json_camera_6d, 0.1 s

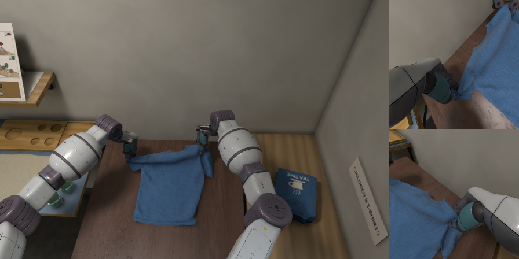R 31 97 1411, -15 87 47, -25 -49 83, 0, tips 22 48 154, 31 65 156, 5 58 153. L -303 127 1396, -8 84 53, -33 48 -81, 0, tips 20 -47 153, 31 -63 155, 6 -62 154. Base. Camera 1218, -2 -66 -75
{"right": {"position": [0.031, 0.097, 1.411], "rotation": [-0.956, -0.004, -0.293, -0.254, -0.492, 0.833], "gripper": 0.000, "thumb": [0.022, 0.048, 0.154], "index": [0.031, 0.065, 0.156], "middle": [0.005, 0.058, 0.153]}, "left": {"position": [-0.303, 0.127, 1.396], "rotation": [0.941, 0.239, -0.240, -0.330, 0.484, -0.811], "gripper": 0.000, "thumb": [0.020, -0.047, 0.153], "index": [0.031, -0.063, 0.155], "middle": [0.006, -0.062, 0.154]}, "base": [0.000, 0.000, 0.000]}

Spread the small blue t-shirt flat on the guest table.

{"right": {"position": [0.031, 0.099, 1.420], "rotation": [-0.957, -0.015, -0.289, -0.246, -0.484, 0.840], "gripper": 0.000, "thumb": [0.025, 0.084, 0.138], "index": [0.028, 0.039, 0.144], "middle": [0.007, 0.050, 0.148]}, "left": {"position": [-0.302, 0.130, 1.404], "rotation": [0.941, 0.240, -0.239, -0.330, 0.488, -0.808], "gripper": 0.000, "thumb": [0.025, -0.082, 0.139], "index": [0.028, -0.039, 0.144], "middle": [0.007, -0.052, 0.149]}, "base": [0.000, 0.000, 0.000]}
